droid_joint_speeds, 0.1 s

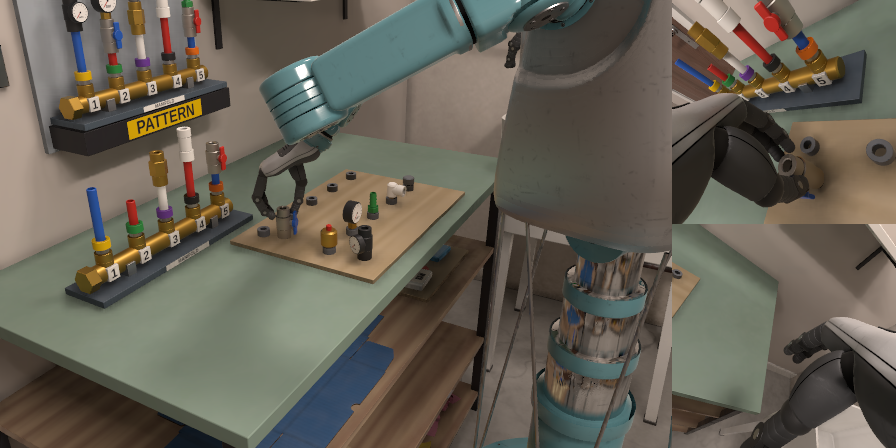R joints 16 39 3 144 38 -110 31, 378 -293 261, 0 0 -100, 100 0 0, 96, tips 15 -12 123, 21 106 124, 4 106 125. L joints 56 42 -78 96 28 -98 121, 475 306 65, 0 0 -100, -42 -91 0, 29, tips 15 -25 124, 21 -69 125, 4 -69 125. Torso joints 377. Base. Camera -410 901 529, 70 -57 -42, -64 -77 -1

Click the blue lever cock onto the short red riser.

[0.00, 0.00, 0.00, 0.00, 0.00, 0.00, 0.00, 0.00, 0.000, 0.000, 0.000, 0.000, 0.000, 0.000, 0.000, 0.000, 0.000, 0.00, 0.00, 0.00, 0.00, 0.00, 0.00, 0.00, 0.78, 0.001, -0.014, 0.000, 0.000, 0.019, 0.000, 0.000, 0.026, 0.000, 0.000, 0.000, 0.000, 0.00]
